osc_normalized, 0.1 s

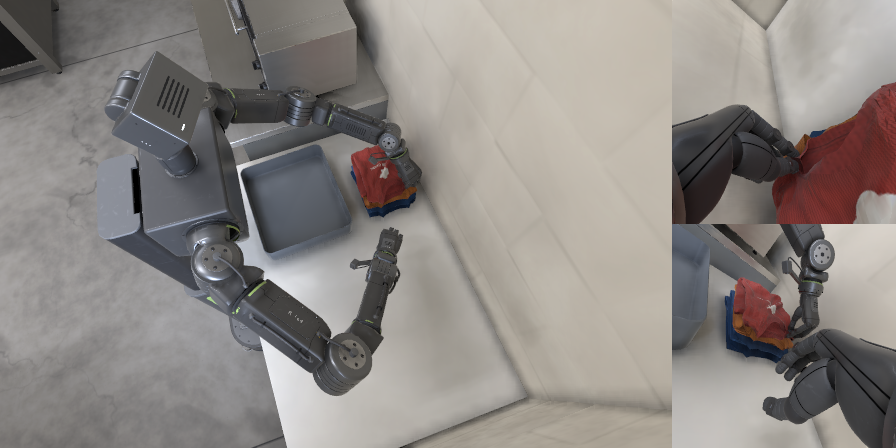R 476 -134 133, 14 22 -97, 51 82 26, 29, tips 13 19 104, 18 60 105, 3 60 105, -10 61 102, -23 62 92. L 626 63 85, 17 6 -98, -33 95 0, 0, tips 13 -34 105, 20 -43 106, 3 -40 106, -11 -38 102, -23 -40 92. Base. Camera 277 -490 1208, 6 39 -92, 96 -27 -5

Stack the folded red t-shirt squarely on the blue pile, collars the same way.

[0.000, 0.000, 0.000, 0.000, 0.000, 0.000, 0.29, 0.000, 0.000, 0.000, 0.000, 0.000, 0.000, 0.000, 0.000, 0.000, 0.000, 0.000, 0.000, 0.000, 0.000, 0.000, 0.001, -0.008, -0.003, 0.000, 0.000, 0.000, 1.00, 0.000, 0.000, 0.000, 0.000, 0.000, 0.000, 0.000, 0.000, 0.000, 0.000, 0.000, 0.000, 0.000, 0.000, 0.000, 0.000, 0.000, 0.000]
